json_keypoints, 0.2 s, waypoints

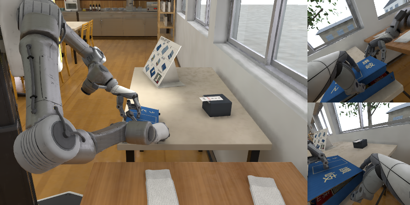R 421 -234 30, 4 70 -71, 99 5 10, 50, tips 11 6 134, 16 96 136, 7 47 80, -10 44 71. L 382 -110 74, 8 -30 -95, -83 51 -23, 25, tips 14 -21 134, 16 -78 135, 7 -47 72, -10 -45 64. Base. Camera 25 -1089 573, 39 83 -39, 90 -43 0
{"right": {"points": [416.2, -317.9, 115.9, 386.2, -235.5, 26.9, 455.4, -232.2, 33.8], "thumb": [11.2, 5.8, 134.0], "index": [16.4, 96.1, 135.5], "middle": [6.6, 47.1, 80.2], "ring": [-10.2, 43.7, 71.3]}, "left": {"points": [372.5, -74.5, 188.5, 363.7, -98.5, 69.1, 401.0, -121.5, 79.4], "thumb": [13.8, -21.4, 134.3], "index": [16.3, -78.2, 135.3], "middle": [7.0, -47.1, 72.3], "ring": [-10.5, -44.5, 64.3]}, "base": [0.0, 0.0, 0.000]}

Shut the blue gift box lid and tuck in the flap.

{"right": {"points": [416.4, -316.4, 116.6, 386.3, -234.6, 27.0, 455.6, -230.9, 34.3], "thumb": [11.1, 5.6, 134.0], "index": [16.5, 96.2, 135.5], "middle": [6.5, 47.2, 80.7], "ring": [-10.2, 43.7, 71.4]}, "left": {"points": [370.3, -73.9, 184.7, 362.2, -98.6, 65.6, 397.9, -120.5, 75.5], "thumb": [13.9, -23.3, 134.0], "index": [16.5, -76.6, 135.1], "middle": [7.0, -47.0, 76.9], "ring": [-10.5, -44.2, 68.7]}, "base": [0.0, 0.1, 0.000]}
